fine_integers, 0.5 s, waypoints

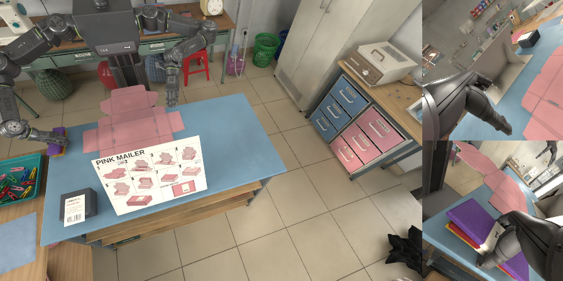R 433 -412 833, 0 0 -100, 4 100 0, 71, tips 13 -2 104, 18 81 106, 3 81 105, -10 82 102, -23 79 90. L 500 198 1052, 19 -7 -98, -92 33 -21, 81, tips 13 10 103, 18 -89 104, 3 -90 105, -11 -90 102, -24 -88 86. Base. Camera 1207 122 1777, -49 22 -84, 32 94 6
43331,-41191,83272,-625,-31375,-22,7057,1265,-226,10434,1755,8106,10561,337,8076,10529,-1042,8153,10216,-2297,7924,9006,49974,19790,105208,-17327,24656,-2578,8060,1264,1036,10330,1773,-8905,10425,333,-8955,10524,-1054,-9009,10211,-2366,-8789,8573,0,0,0

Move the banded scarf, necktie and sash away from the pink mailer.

43305,-41204,83264,-719,-31351,44,6026,1264,374,10434,1755,7706,10561,337,7576,10527,-1039,7552,10216,-2297,7324,9206,50035,19827,105176,-17326,24655,-2587,8060,1264,1036,10330,1773,-8905,10425,333,-8955,10524,-1054,-9010,10211,-2366,-8789,8573,-3,-8,2
